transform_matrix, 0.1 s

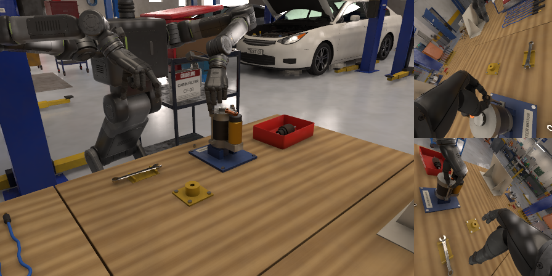R 403 -246 1082, 0 0 -100, 87 50 0, 92, tips 15 -7 124, 24 100 125, 6 100 125, -10 40 66, -22 39 59. L 457 1 994, 2 -1 -100, -58 81 -2, 2, tips 15 -35 123, 17 -58 126, 7 -45 63, -10 -41 57, -22 -41 51. Base. Camera 1147 -740 1312, -64 66 -39, 72 69 -2
right matrix: -0.502 0.865 0.000 0.403 0.865 0.502 0.003 -0.246 0.002 0.002 -1.000 1.082; gripper: 0.092; thumb: 0.015 -0.007 0.124; index: 0.024 0.100 0.125; middle: 0.006 0.100 0.125; ring: -0.010 0.040 0.066; little: -0.022 0.039 0.059
left matrix: -0.813 -0.581 0.018 0.457 -0.582 0.813 -0.010 0.001 -0.009 -0.019 -1.000 0.994; gripper: 0.002; thumb: 0.015 -0.035 0.123; index: 0.017 -0.058 0.126; middle: 0.007 -0.045 0.063; ring: -0.010 -0.041 0.057; little: -0.022 -0.041 0.051
base: 0.000 0.000 0.000

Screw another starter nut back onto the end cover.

right matrix: -0.502 0.865 0.001 0.403 0.865 0.502 0.002 -0.246 0.001 0.002 -1.000 1.082; ring: -0.010 0.040 0.065; little: -0.021 0.039 0.060
left matrix: -0.942 -0.336 0.008 0.457 -0.336 0.942 -0.019 0.001 -0.001 -0.020 -1.000 0.994; gripper: 0.000; thumb: 0.017 -0.047 0.119; index: 0.019 -0.044 0.120; middle: 0.007 -0.044 0.064; ring: -0.010 -0.042 0.056; little: -0.021 -0.042 0.051
